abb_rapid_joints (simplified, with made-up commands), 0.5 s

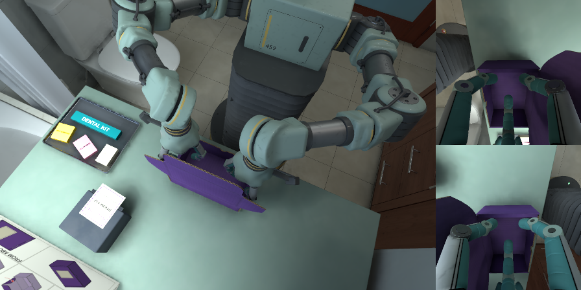R joints 112 26 -99 78 -110 116 46, 559 -150 111, 0 0 -100, -84 54 0, 43, tips 0 -30 147, 25 15 147, -26 15 147. L joints 110 10 -96 67 -110 116 46, 565 31 112, 0 -1 -100, 89 46 0, 44, tips 0 30 147, 26 -15 147, -26 -15 147. Torso joints 251. Base. Camera 770 7 745, -38 -11 -92, -38 93 4
T_ROB_R: MoveAbsJ [111.7,25.8,-98.9,78.4,-109.9,115.9,45.6], v10, fine, tool0;
T_ROB_R: g_MoveTo 43.4;
T_ROB_R: Set_thumb [0.0,-29.9,146.7];
T_ROB_R: Set_index [25.5,14.6,146.9];
T_ROB_R: Set_middle [-25.8,14.9,146.8];
T_ROB_L: MoveAbsJ [109.9,9.8,-96.4,67.1,-109.5,116.0,46.0], v10, fine, tool0;
T_ROB_L: g_MoveTo 43.9;
T_ROB_L: Set_thumb [0.0,29.9,147.0];
T_ROB_L: Set_index [25.7,-15.2,146.9];
T_ROB_L: Set_middle [-26.1,-15.1,146.6];
Set_torso [251.3];
Set_base [0.0,0.0,0.0];

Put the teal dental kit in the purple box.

T_ROB_R: MoveAbsJ [117.3,37.5,-100.6,87.7,-110.0,119.9,46.4], v150, fine, tool0;
T_ROB_R: g_MoveTo 67.5;
T_ROB_R: Set_thumb [0.0,-41.0,146.7];
T_ROB_R: Set_index [35.5,20.6,146.9];
T_ROB_R: Set_middle [-35.8,20.9,146.8];
T_ROB_L: MoveAbsJ [116.4,22.1,-94.6,82.4,-107.3,120.1,49.1], v150, fine, tool0;
T_ROB_L: g_MoveTo 43.7;
T_ROB_L: Set_thumb [0.0,30.5,146.8];
T_ROB_L: Set_index [25.6,-15.2,147.0];
T_ROB_L: Set_middle [-26.6,-15.2,146.4];
